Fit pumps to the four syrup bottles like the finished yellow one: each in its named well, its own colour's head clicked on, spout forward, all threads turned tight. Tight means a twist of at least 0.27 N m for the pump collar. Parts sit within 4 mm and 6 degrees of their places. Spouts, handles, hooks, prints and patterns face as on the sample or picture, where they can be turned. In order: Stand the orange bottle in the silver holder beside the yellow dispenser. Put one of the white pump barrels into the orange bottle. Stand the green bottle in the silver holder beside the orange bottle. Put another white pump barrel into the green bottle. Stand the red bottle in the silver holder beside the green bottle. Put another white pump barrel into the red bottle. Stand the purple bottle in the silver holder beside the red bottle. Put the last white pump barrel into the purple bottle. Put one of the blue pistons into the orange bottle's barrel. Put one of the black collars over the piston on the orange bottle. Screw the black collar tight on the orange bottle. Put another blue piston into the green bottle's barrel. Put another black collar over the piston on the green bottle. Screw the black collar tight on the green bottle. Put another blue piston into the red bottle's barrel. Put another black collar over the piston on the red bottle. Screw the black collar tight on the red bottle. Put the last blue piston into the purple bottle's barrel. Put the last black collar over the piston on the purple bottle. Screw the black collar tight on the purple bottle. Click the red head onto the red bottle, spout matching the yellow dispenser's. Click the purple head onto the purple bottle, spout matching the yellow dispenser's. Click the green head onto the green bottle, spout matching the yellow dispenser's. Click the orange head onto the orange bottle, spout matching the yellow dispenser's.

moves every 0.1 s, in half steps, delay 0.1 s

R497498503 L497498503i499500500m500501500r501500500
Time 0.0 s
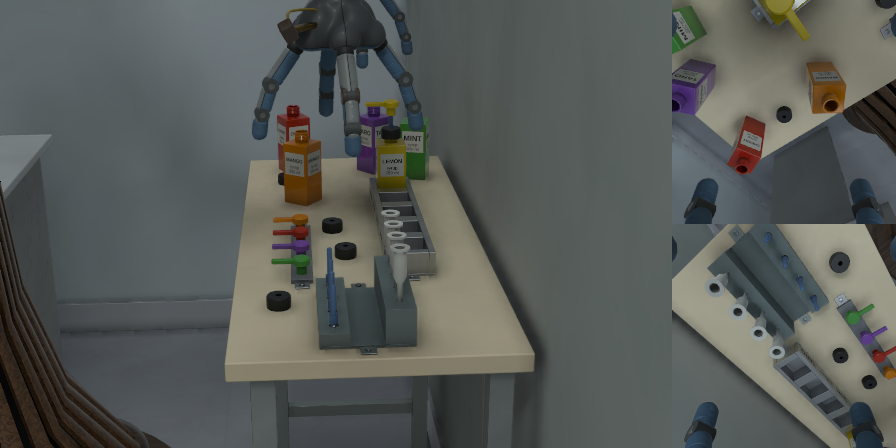C519 R497586600500600500484500599195t500390679i609500679m500609679r391500679e403521554 L504587749500600500516500401195t500610679i610500679m500390679r390500679e415522694

R498500510500502500500t500506500i494500500m500494500r506500500 L491500502500508500500t500494500i494500500m500506500r506500500
R502502523500508500500t500512500i489500500m500489500r511500500 L480502505500520500500t500488500i488500500m500512500r512500500
R505504544500516500500i489500500m500489500r511500500 L467502508500536500500t500488500i488500500m500512500r512500500
R508506566499526499500t500509500i489500500m500489500r511500500 L454504512500554500500t500491500i489500500m500511500r511500500
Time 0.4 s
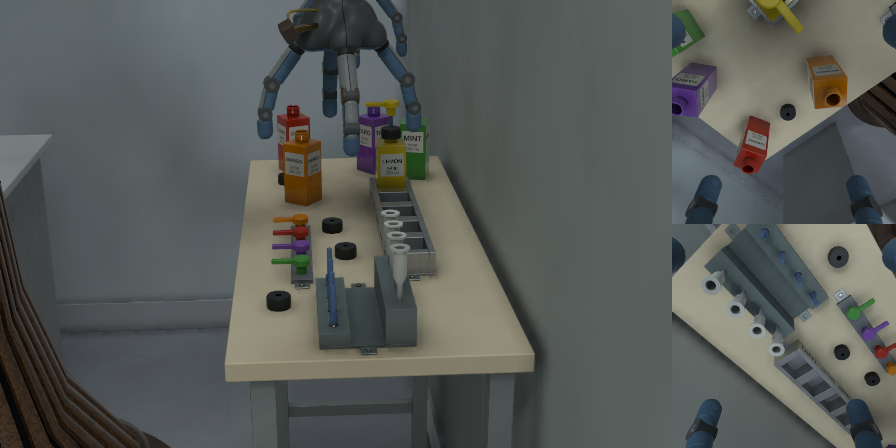C519 R498587605499600501490499600179t500401679i599500679m500599679r401500679e405523557 L500587749500600500501500400178t500599679i599500679m500401679r401500679e411525696

R511510584499538499500t500506500i489500500m500489500r511500500 L445506514499572499500t500494500i489500500m500511500r511500500
R513514598500546500500t500505500i489500500m500489500r511500500 L440508514497586500500t500495500i489500500m500511500r511500500
R513514601500550500500t500505500i489500500m500489500r511500500 L438508515499592501500t500495500i489500500m500511500r511500500
R516516599499550499500t500507500i489500500m500489500r511500500 L440508514500594503500t500493500i489500500m500511500r511500500e434550565
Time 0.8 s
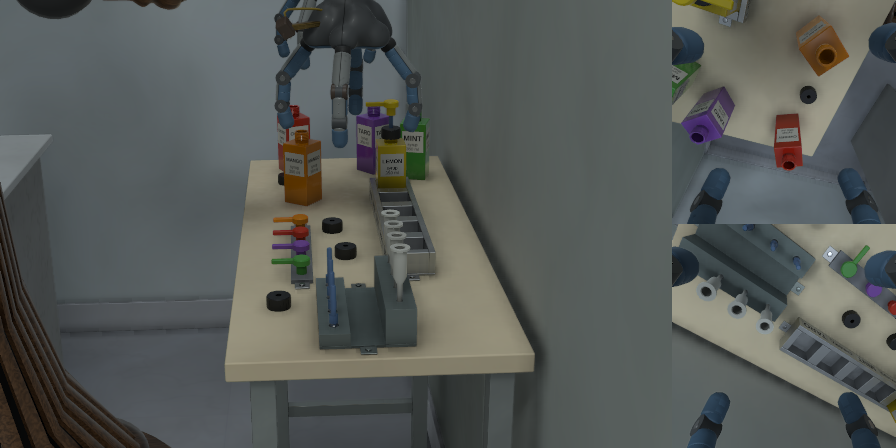C519 R501590625499600500524500597159t500408679i587500679m500587679r413500679e412532572 L488588752501600501442501418158t500592679i586500679m500414679r414500679e396538707

R514518590499546499500t500508500i489500500m500489500r511500500 L441508513499594501500t500492500i489500500m500511500r511500500e436544569
R510518577500538497500t500508500i489500500m500489500r511500500 L443508511499594501500t500491500i489500500m500511500r511500500e435540580
R507520558500528497500t500508500i489500500m500489500r511500500 L443508511499594501500t500491500i488500500m500512500r512500500e435536589
R505524541500520497500t500509500i489500500m500489500r511500500 L443508511499594501500t500491500i488500500m500512500r512500500
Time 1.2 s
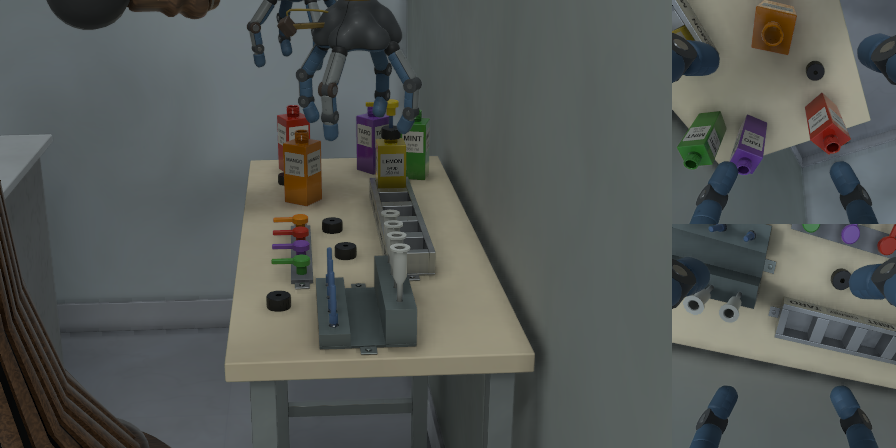C519 R504594641499600500549501587140t500416679i576500679m500576679r424500679e417536584 L478590754501600501405501469138t500583679i575500679m500425679r425500679e383546720

R502524523501514499500t500509500i488500500m500488500r512500500 L444508513499590501500t500491500i488500500m500512500r512500500
R498518510501508499500t500509500i488500500m500488500r512500500 L447508513499584501500t500491500i488500500m500512500r512500500
R499512501500506497500t500509500i488500500m500488500r512500500 L448508512497580503500t500491500i488500500m500512500r512500500
Rt500511500i487500500m500487500r513500500 L448510512497578503500t500489500i488500500m500512500r512500500
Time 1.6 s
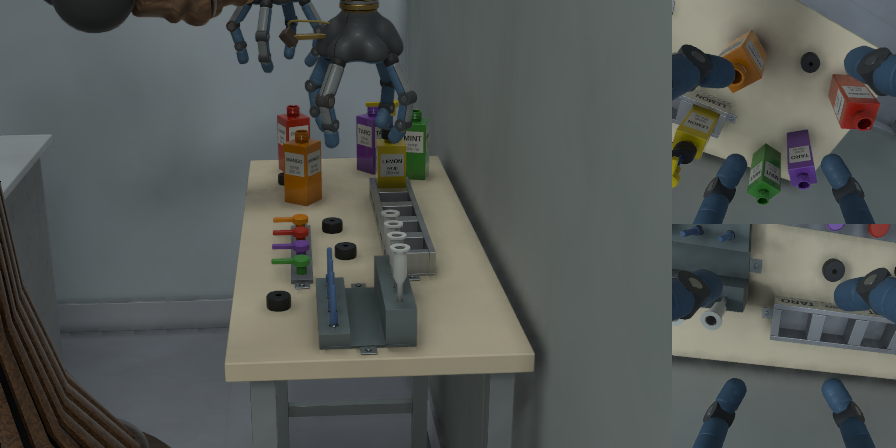C519 R505599645500600500558500582115t500427679i562500679m500562679r438500679e417538589 L467591757501600501406500535113t500572679i561500679m500439679r439500679e368551747

R497500500500500500500t500512500i487500500m500487500r513500500 L448512512499576501500t500488500i487500500m500513500r512500500
Rt500512500i487500500m500487500r513500500 L451514512497570500500t500488500i487500500m500513500r513500500
Rt500513500i487500500m500487500r513500500 L457514509497562500500t500487500i487500500m500513500r513500500
Rt500513500i487500500m500487500r513500500 L468520507499552501500t500487500i487500500m500513500r513500500
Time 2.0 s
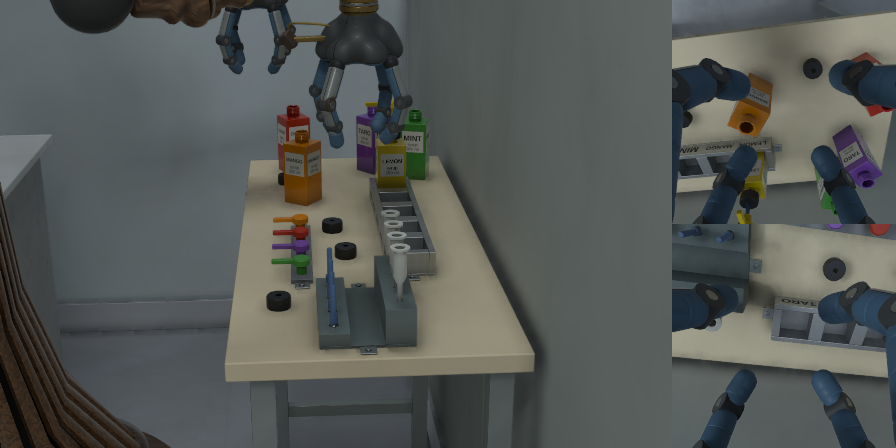C519 R505599645500600500558500581083t500443679i546500679m500546679r454500679e417538590 L456595759501600501444500583081t500556679i545500679m500455679r455500679e355547776

Rt500513499i487500499m500487499r513500499 L479522503499542501500t500487500i487500500m500513500r513500500
Rt500513499i488500499m500488499r512500499 L487520501499530501500t500487500i489500500m500511500r511500500e495488534
Rt500513500i494500500m500494500r506500500 L494514500499518501500t500487499i494500499m500506499r506500499
Rt500512500i496500500m500496500r504500500 L499508501500508500500t500487499i496500499m500504499r504500499
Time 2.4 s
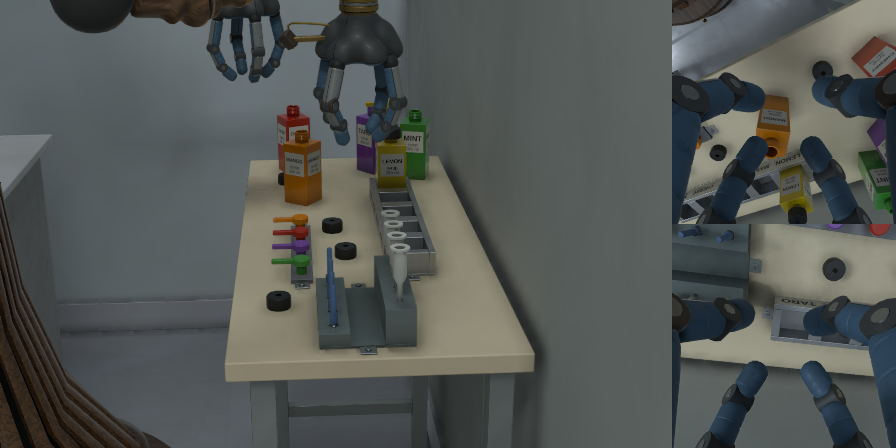C519 R505599645500600500558500581056t500458679i533500679m500533679r467500679e417538590 L453599760500600501465499594054t500541679i533500679m500467679r467500679e353545783

Rt500505500i499500500m500499500r501500500 L500502500499502499500t500496498i492500497m500508497r508500497
Rt500506497i487500495m500487495r513500495 Lt500489495i479500491m500521491r521500491
Rt500502500i499500500m500499500r501500500 Lt500497501i500500501m500500501r500500501
Rt500504499i495500498m500495498r505500498 Lt500494498i494500497m500506497r506500497
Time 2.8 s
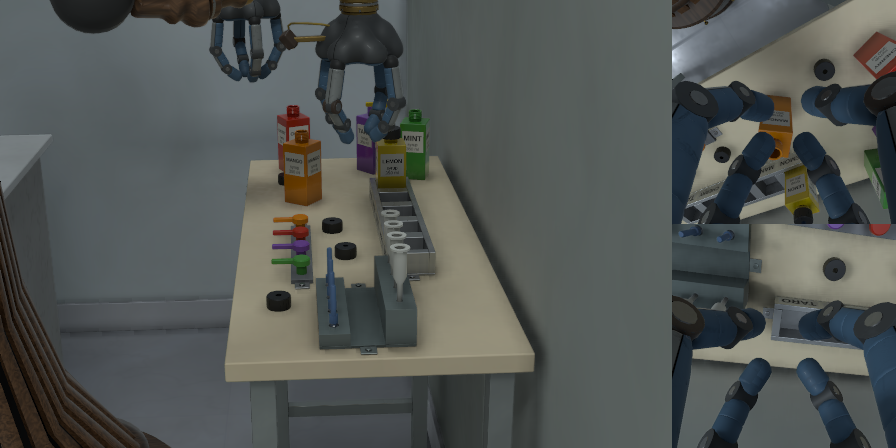C519 R505599645500600500558500581039t500467677i526500677m500526677r474500677e417538590 L453599760500600500467500595030t500530676i520500675m500480675r480500675e353544784

Rt500511496i487500494m500487494r513500494 Lt500487495i487500492m500513492r513500492
R497498500t500500501i504500501m500504501r496500501 L494498500t500501502i507500503m500493503r493500503
Rt500500501i500500501m500500501r500500501 Li511500505m500489505r489500505
Rt500495504i511500505m500511505r489500505 Lt500509505
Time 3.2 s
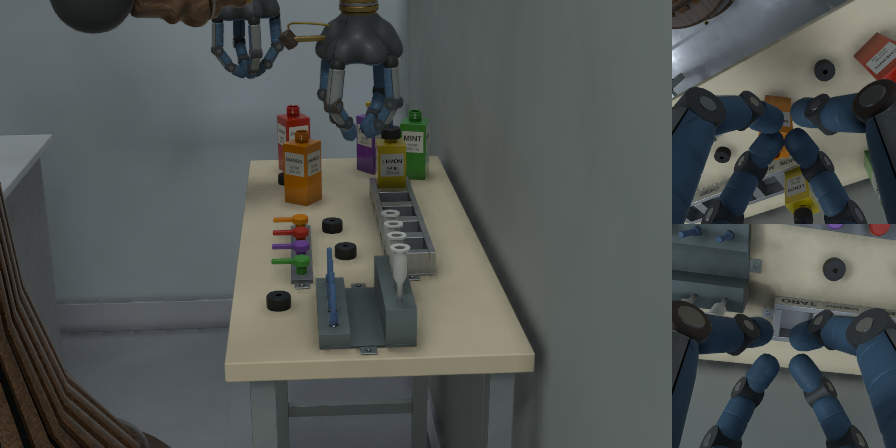C519 R505599645500600500558500581029t500473677i522500675m500522675r478500675e417538590 L453599760500600500467500594021t500523676i518500674m500482674r482500674e352544784

Rt500498501
hold
R497498500
Ri501500500m500501500r499500500 B503499496
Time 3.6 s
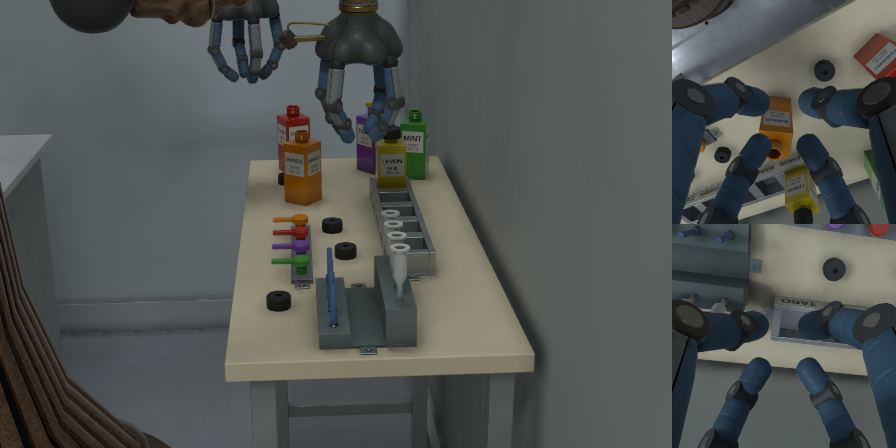C519 R505599645500600500558500581041t500469679i530500679m500530679r470500679e417538590 L453599760500600500467500594039t500530679i529500679m500471679r470500679e352544784

B512496487
B523493474
B531491466
B533490464
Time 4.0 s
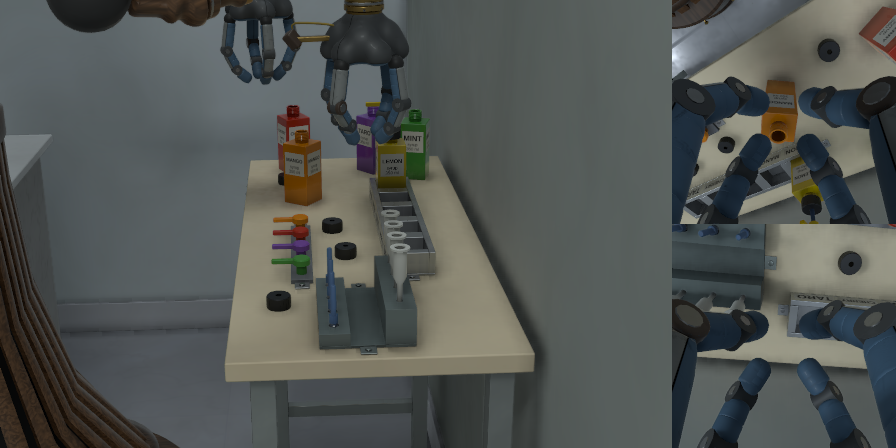C519 R510599634500600500564500577041t500469679i530500679m500530679r470500679e419538584 L466599752501600499474501596039t500530679i529500679m500471679r470500679e368544782

B528491470
B517495482
hold
hold
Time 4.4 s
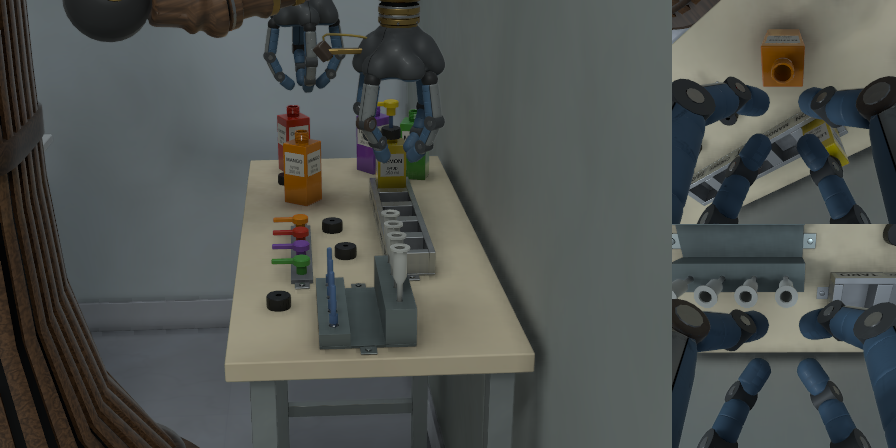C519 R518600621499600500568500573041t500469679i530500679m500530679r470500679e421538579 L482600742499600500480500598039t500530679i529500679m500471679r470500679e383544780

hold
hold
hold
hold
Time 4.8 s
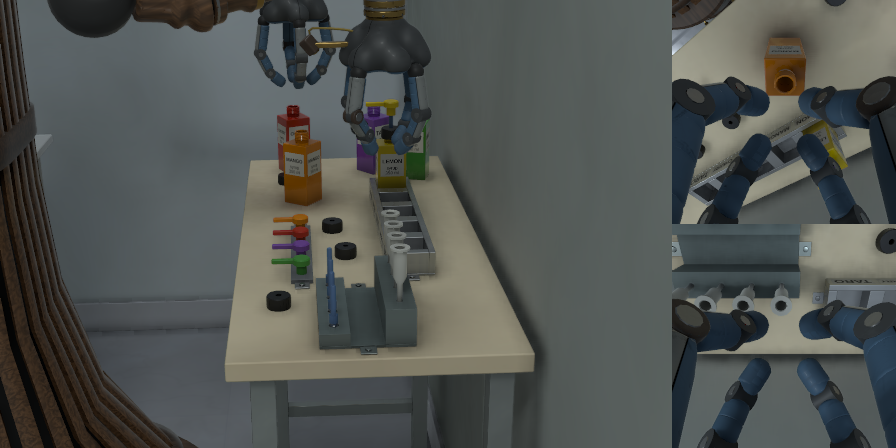C519 R515599623500600500568500573041t500469679i530500679m500530679r470500679e421538579 L478599744500600500479501598039t500530679i529500679m500471679r470500679e382544780

hold
hold
hold
hold
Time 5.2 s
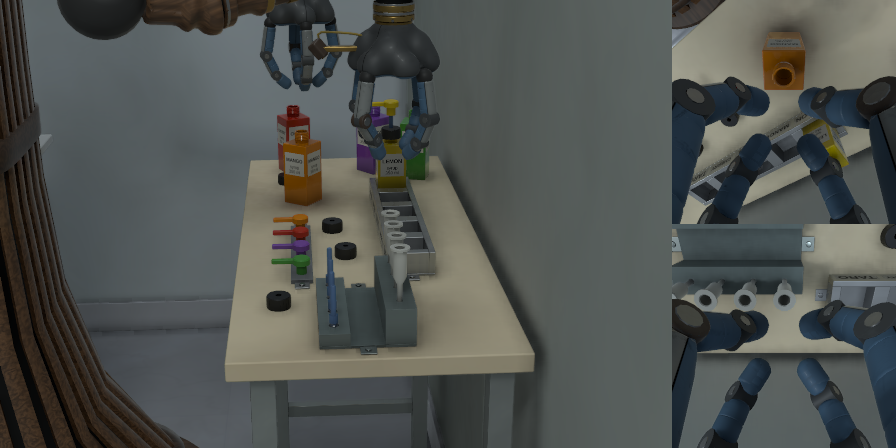C519 R516599622500600500568500573041t500469679i530500679m500530679r470500679e421538579 L480599743500600500480500598039t500530679i529500679m500471679r470500679e383544780

R496510501 L496510501
R500528500 L500526500
R500546500 L500542500
R499558501 L497552500
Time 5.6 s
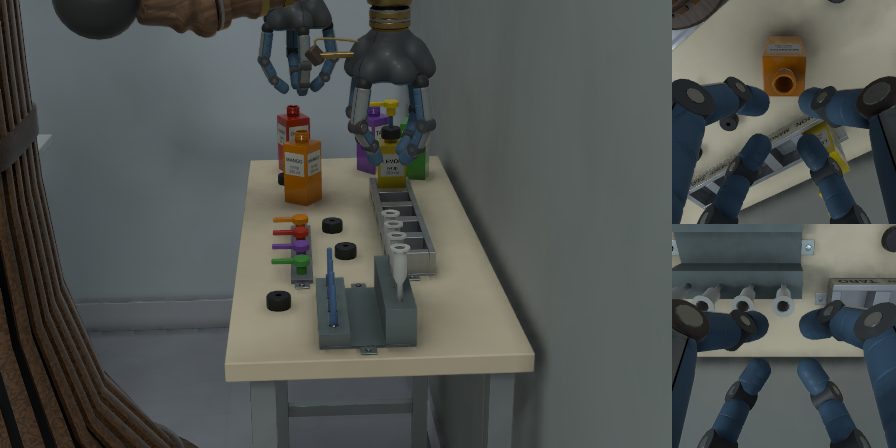C519 R516603622500600500568500573041t500469679i530500679m500530679r470500679e421538579 L479603743500600500479500598039t500530679i529500679m500471679r470500679e382544780

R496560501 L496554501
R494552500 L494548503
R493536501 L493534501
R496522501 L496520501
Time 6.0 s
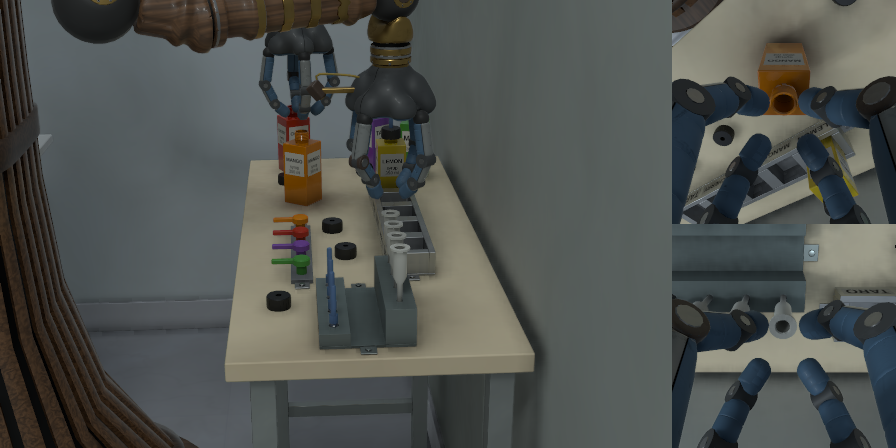C519 R515617623500600500568500573041t500469679i530500679m500530679r470500679e419540583 L478615743500600500479500598039t500530679i529500679m500471679r470500679e381544781

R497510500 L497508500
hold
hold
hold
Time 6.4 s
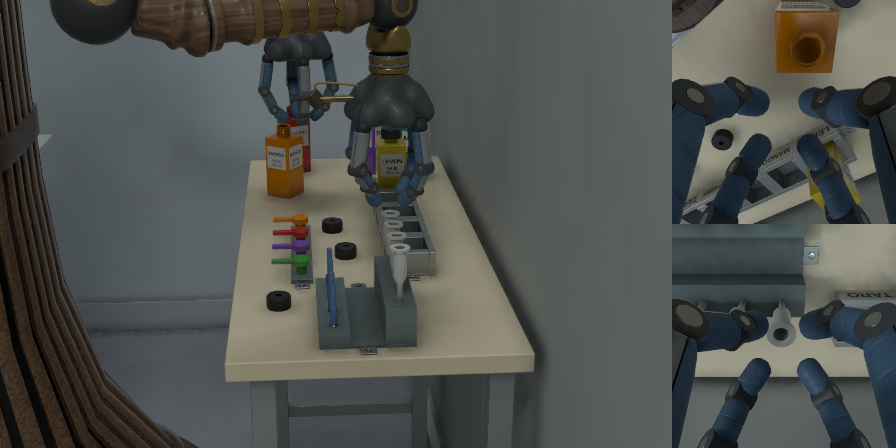C519 R515618623500600500568500573041t500469679i530500679m500530679r470500679e419540583 L478616743500600500479500598039t500530679i529500679m500471679r470500679e380544781

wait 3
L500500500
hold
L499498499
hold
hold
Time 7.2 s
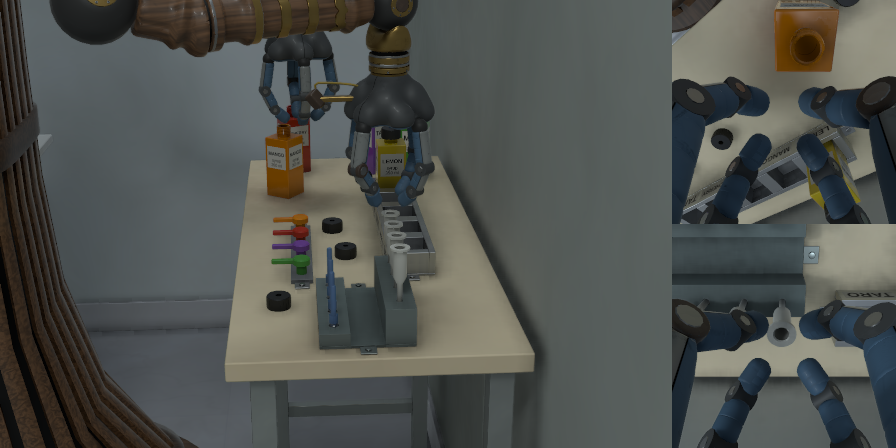C519 R515618623500600500568500573041t500469679i530500679m500530679r470500679e419540583 L479616743500600500479500598039t500530679i529500679m500471679r470500679e381544780

L491498508
L484496518
L473492530e483486532
L467490538e475482538
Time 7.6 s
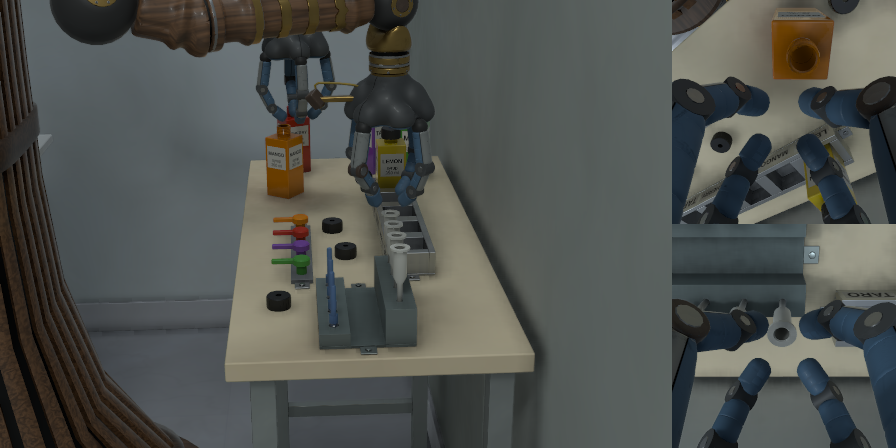C519 R515618623500600500568500573041t500469679i530500679m500530679r470500679e419541583 L476616747500600500479500598039t500530679i529500679m500471679r470500679e378542785

L467492541500498500500e474482534
L471496537
L480504523
L490510509
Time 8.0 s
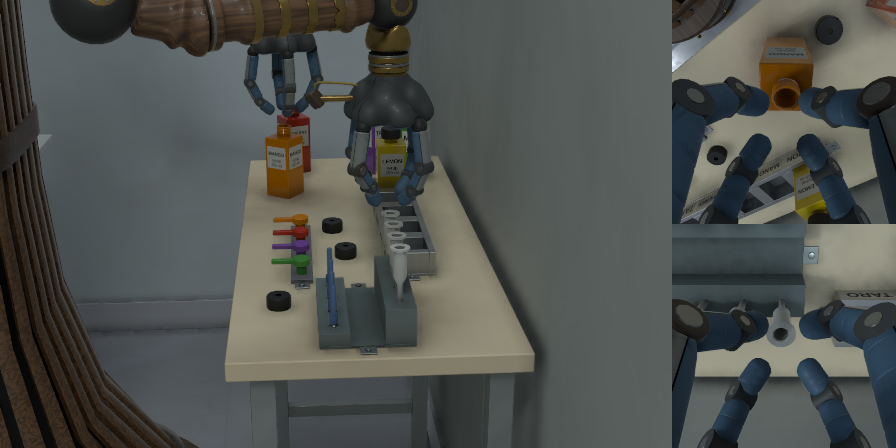C519 R515618623500600500568500573041t500469679i530500679m500530679r470500679e419540583 L470615754500600500479500598039t500530679i529500679m500471679r470500679e373539790

hold
hold
hold
hold
L497512500500502500500
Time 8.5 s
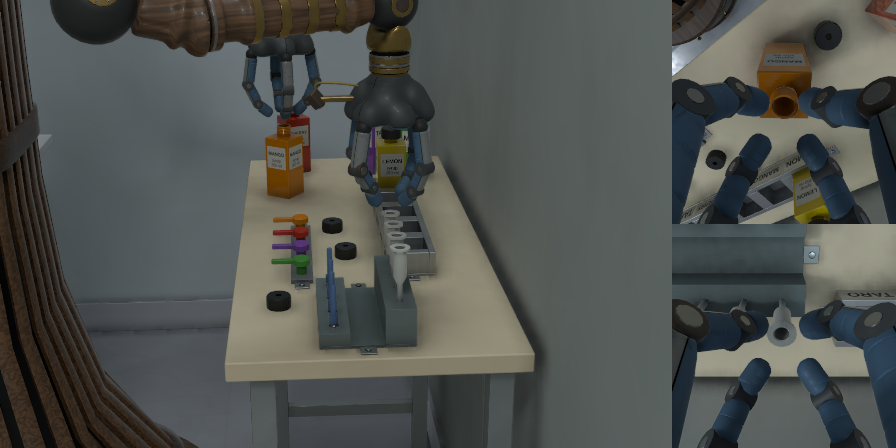C519 R515618623500600500568500573041t500469679i530500679m500530679r470500679e419540583 L470616755500600500479500598039t500530679i529500679m500471679r470500679e372538791

L499524501
L500532500500502500500
L499536499
L497532500
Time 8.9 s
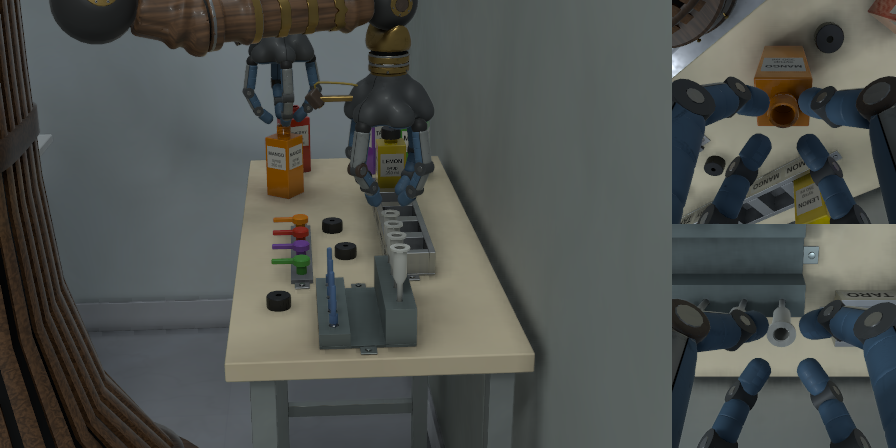C519 R515618623500600500568500573041t500469679i530500679m500530679r470500679e419540583 L470622755500600500480500598039t500530679i529500679m500471679r470500679e373539790

L497522500500500500500
L497510500
hold
hold
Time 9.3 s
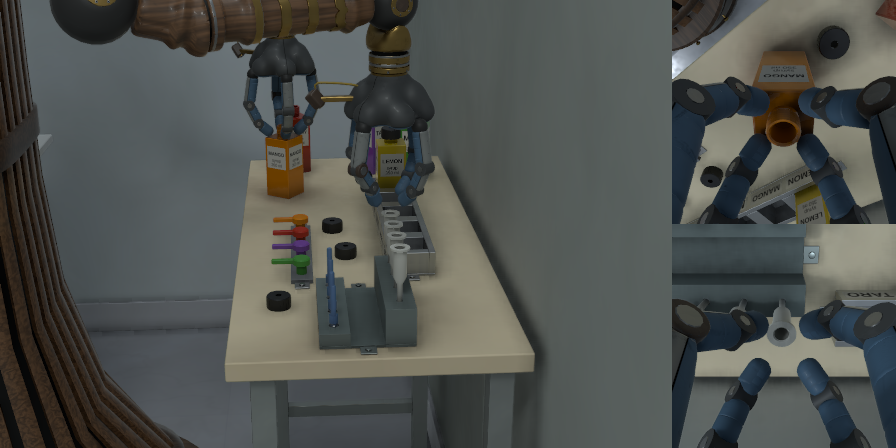C519 R515618623500600500568500573041t500469679i530500679m500530679r470500679e419540583 L470626755499600500480500598039t500530679i529500679m500471679r470500679e373539790

L499498499t500495500i495500500m500505500r505500500
L500498497
Lt500495500i495500500m500505500
Lt500495500i495500500m500505500r505500500
Lt500495500i495500500m500505500r505500500
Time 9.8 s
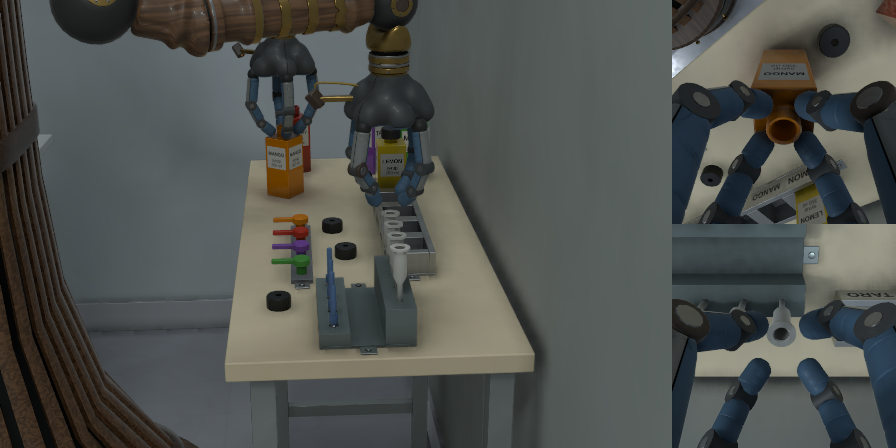C519 R515618623500600500568500573041t500469679i530500679m500530679r470500679e419540583 L470626755499600500480500598030t500525679i525500679m500475679r475500679e373540789

Lt500495500i495500500m500505500r505500500
Lt500500499i499500500m500506500r505500500
Lt500494497i491500496m500508496r508500496
Lt500482490i475500485m500525485r524500485
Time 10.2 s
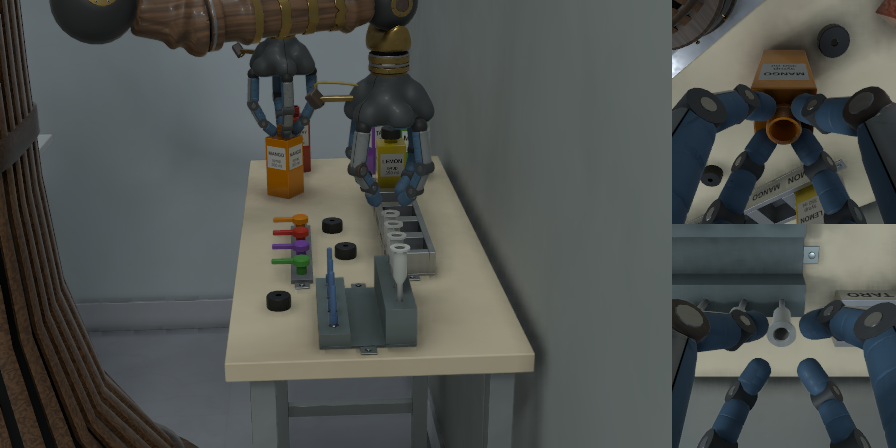C519 R515618623500600500568500573041t500469679i530500679m500530679r470500679e419540583 L470626755500600500480500598024t500522680i522500680m500478680r478500680e373539789

Lt500475486i467500478m500532478r532500478
Lt500477486m500531479r530500480
hold
Li469500480
Lt500478487
L499494499
L499482499
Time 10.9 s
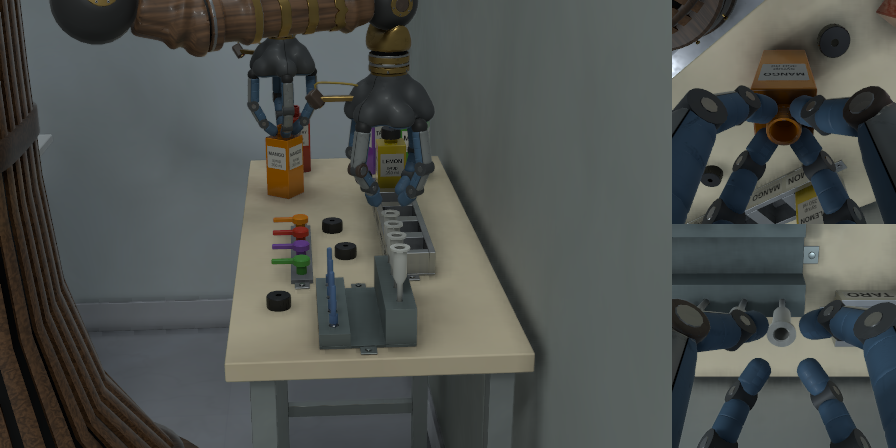C519 R515618623500600500568500573041t500469679i530500679m500530679r470500679e419540583 L470626755500600500480500598020t500520678i521500678m500480679r480500678e373540789

L499468496501496499500
L505460479501492499500i469501480
L515456454501488499500t500475484i465501476m501534475r533500476
L529462428503482497500t500473482i462501472m501538471r537500472
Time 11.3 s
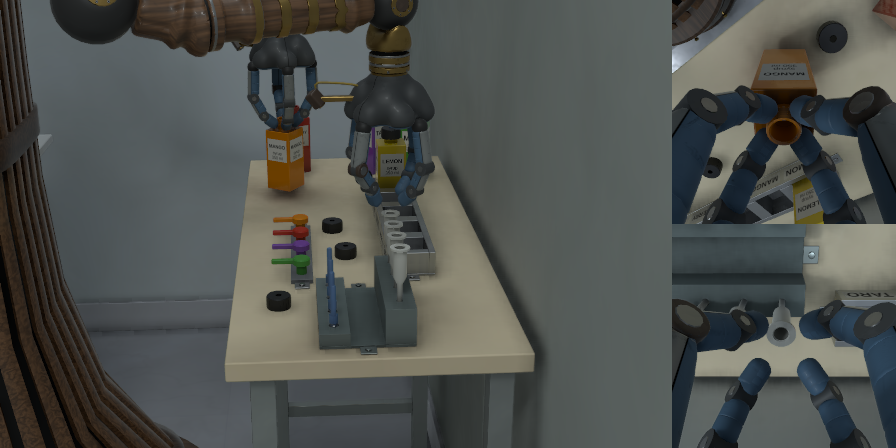C519 R515618623500600500568500573041t500469679i530500679m500530679r470500679e419540583 L471621753500600500477500597020t500520678i521500678m500480679r480500678e373540788

L541472411504478496500t500470479i458501468m501541467r540500468e543532426
L556478409504474496500m500541468r540500469e553536406
L566478418503472494500
L567478431503476494500t500470480
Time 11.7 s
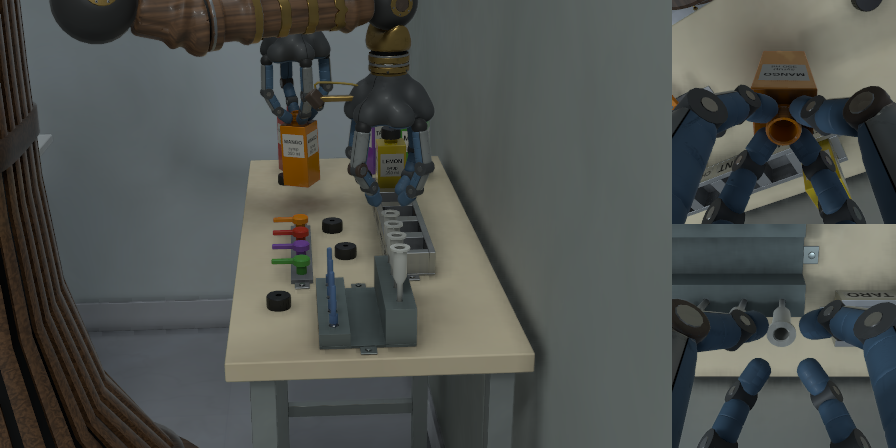C519 R515618623500600500568500573041t500469679i530500679m500530679r470500679e419540583 L480615736502600503462498592020t500520678i521500678m500480678r481500678e381547773

L564480442503478494500
L562482452503478494500
L560482459503480494500
L560482462503482494500
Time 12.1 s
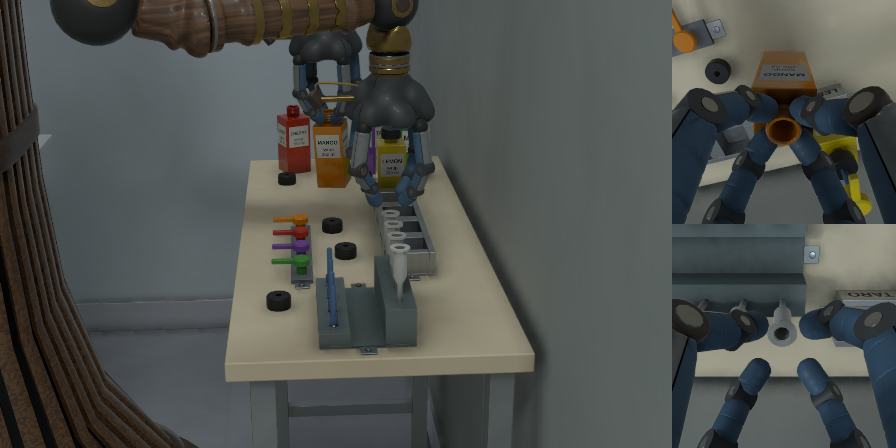C519 R515618623500600500568500573041t500469679i530500679m500530679r470500679e419541583 L495611722504600505445498584020t500520678i521500678m500480678r481500678e391551745

L570482470503482494500e554482381
L582482477503480494500e568474387
L583488487503482492500e568470406
L566502492502486493500i458500468r539501470
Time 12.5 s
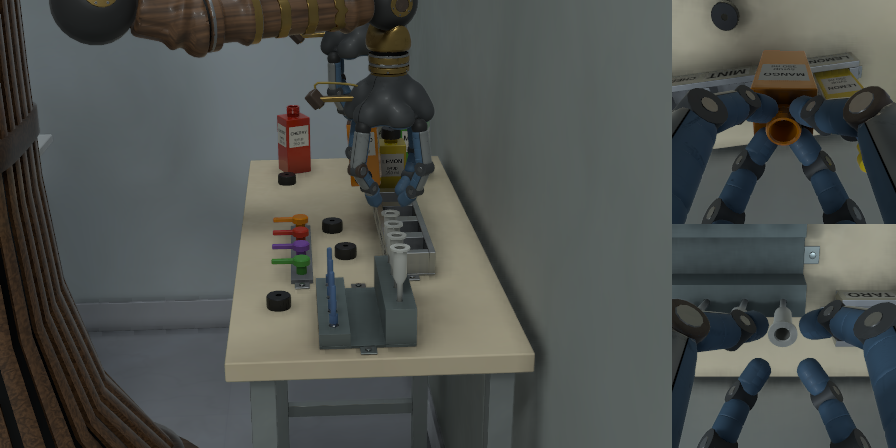C519 R515618623500600500568500573041t500469679i530500679m500530679r470500679e419541583 L510608715506600507434499575020t500520678i521500678m500480678r481500678e403548719

L541514498503488494500
L515520502
L501518504502496496500
L495508507500498497500
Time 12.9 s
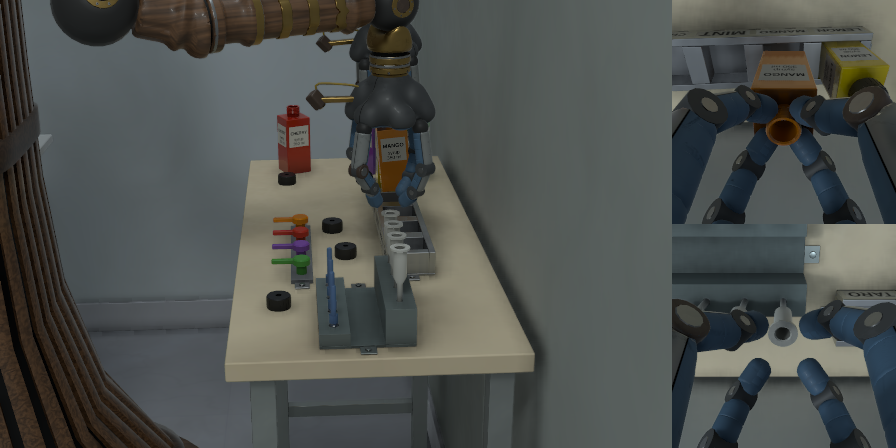C519 R515618623500600500568500573041t500469679i530500679m500530679r470500679e418541583 L521611713507599509427499569020t500520678i521500678m500480678r481500678e411544710

hold
hold
hold
hold
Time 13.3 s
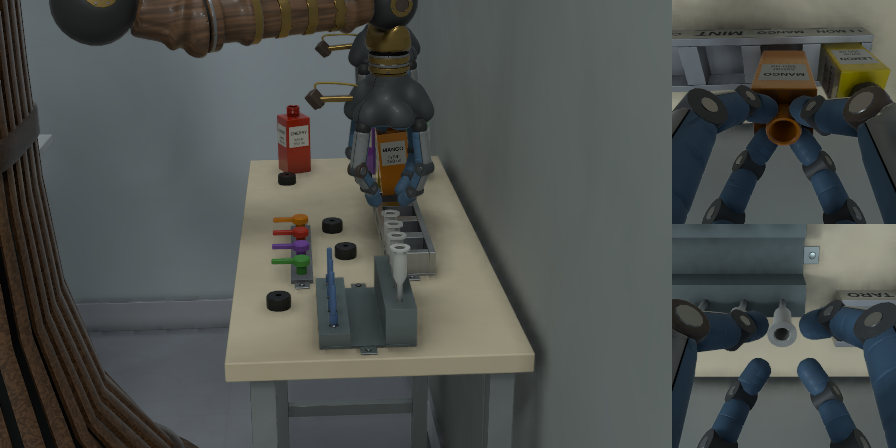C519 R515618623500600500568500573041t500469679i530500679m500530679r470500679e418541583 L521613713508599509427500568020t500520678i521500678m500480678r481500678e410544710

hold
hold
R497498503 L497496503
hold
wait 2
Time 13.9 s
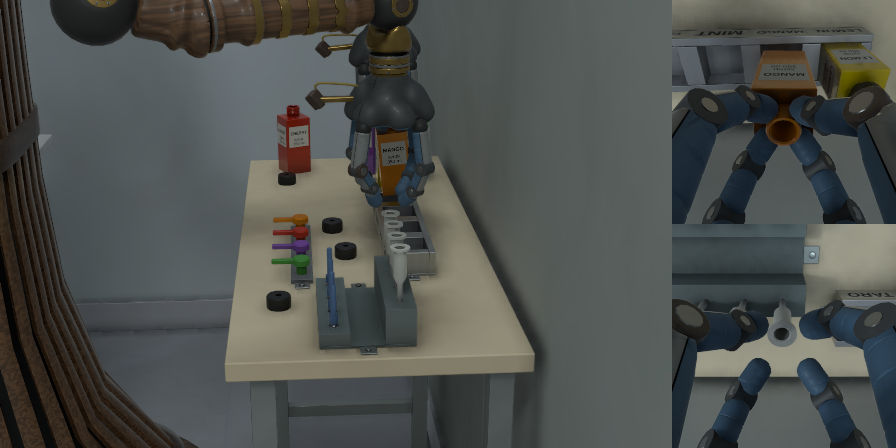C519 R515618623500600500568500573041t500469679i530500679m500530679r470500679e419541583 L521613714508599509427500568020t500520678i521500678m500480678r481500678e410544710

R499500501 L500500503
R499504501 L500504503501500501500
R500506500 L500506503
R500506500 L499506501
R497506500 L496506501
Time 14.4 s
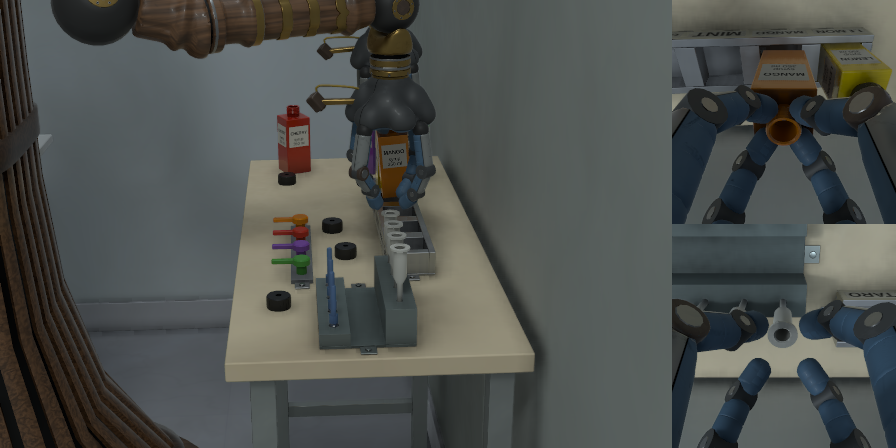C519 R516619622500600500568500573041t500469679i530500679m500530679r470500679e419541583 L521614714507599509427499568020t500520678i521500678m500480678r481500678e411543710

R496506501 L492502497
R497504503 L489500494
R499504501 L493498495499500501500
R499506501 L499500501497500503500
